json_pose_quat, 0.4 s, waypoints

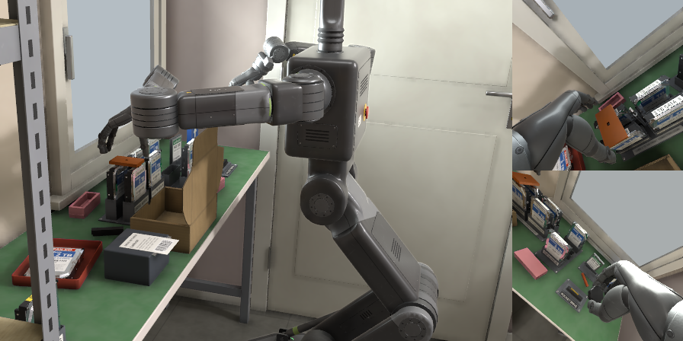R 345 -346 991, 0 0 -100, 97 24 0, 26, tips 16 28 124, 21 68 125, 4 69 125, -13 64 122, -27 66 110. L 509 134 956, 0 0 -100, -100 -7 0, 96, tips 15 8 124, 21 -102 125, 4 -103 125, -13 -103 121, -28 -102 104. Base. Camera -247 1502 1452, 26 -91 -33, -96 -29 5
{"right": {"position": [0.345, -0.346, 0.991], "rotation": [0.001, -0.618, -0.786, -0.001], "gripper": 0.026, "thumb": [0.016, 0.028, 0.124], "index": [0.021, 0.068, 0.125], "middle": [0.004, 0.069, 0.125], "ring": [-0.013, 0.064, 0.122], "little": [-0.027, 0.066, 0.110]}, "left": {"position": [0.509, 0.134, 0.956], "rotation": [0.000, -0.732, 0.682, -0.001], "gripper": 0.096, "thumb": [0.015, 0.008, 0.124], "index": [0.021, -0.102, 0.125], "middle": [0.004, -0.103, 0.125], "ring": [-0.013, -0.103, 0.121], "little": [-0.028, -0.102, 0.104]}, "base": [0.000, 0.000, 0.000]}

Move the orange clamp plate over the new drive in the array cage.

{"right": {"position": [0.345, -0.345, 0.992], "rotation": [0.001, -0.614, -0.789, -0.001], "gripper": 0.011, "thumb": [0.017, 0.047, 0.118], "index": [0.021, 0.057, 0.122], "middle": [0.005, 0.062, 0.123], "ring": [-0.013, 0.066, 0.122], "little": [-0.027, 0.067, 0.110]}, "left": {"position": [0.509, 0.134, 0.938], "thumb": [0.015, 0.009, 0.125], "middle": [0.004, -0.104, 0.124], "little": [-0.028, -0.102, 0.103]}}
